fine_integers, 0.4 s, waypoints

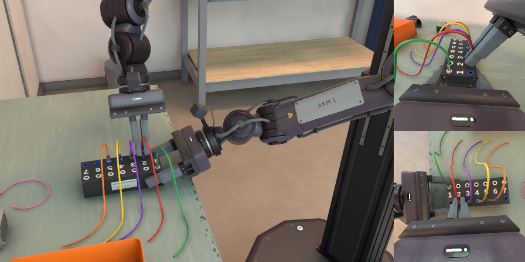R 534 -168 59, 14 40 -90, 94 -34 0, 4. L 534 -145 22, 88 -32 -35, -34 -94 0, 70. Base. Camera 847 471 550, -49 -69 -53, -82 57 1
53447,-16828,5936,-23236,-16309,-5237,439,53413,-14477,2179,23946,-4177,16632,6988,0,0,0

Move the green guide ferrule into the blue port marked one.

53501,-16850,5825,-23211,-16288,-5262,1939,53453,-14433,2030,23881,-4179,16672,5500,-10,-32,-4
